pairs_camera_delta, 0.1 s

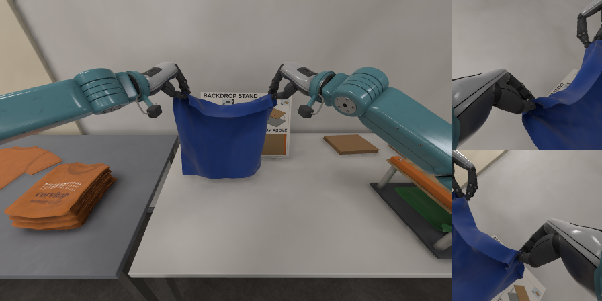R 137 -171 504, -34 17 93, -31 -95 6, 0, tips 15 36 124, 18 49 125, 5 41 122. L -121 -172 506, 33 17 93, -32 95 -6, 0, tips 15 -38 125, 21 -51 126, 4 -48 126. Base. Head 0 36. Camera 507, 0 -81 -58

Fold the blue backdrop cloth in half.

R: position x=+1 y=-50 z=+6 rotation rx=+4.9 ry=+1.0 rz=+4.1 grip=+1 thumb thumb_x=+2 thumb_y=+18 thumb_z=-6 index index_x=+1 index_y=-12 index_z=-5 middle middle_x=+0 middle_y=-1 middle_z=+0 | L: position x=-1 y=-50 z=+6 rotation rx=+5.3 ry=-0.9 rz=-4.3 thumb thumb_x=+2 thumb_y=-23 thumb_z=-9 index index_x=-2 index_y=+12 index_z=-5 middle middle_x=+1 middle_y=+8 middle_z=-4 | base forward=+0 left=+0 turn_left=+0.0
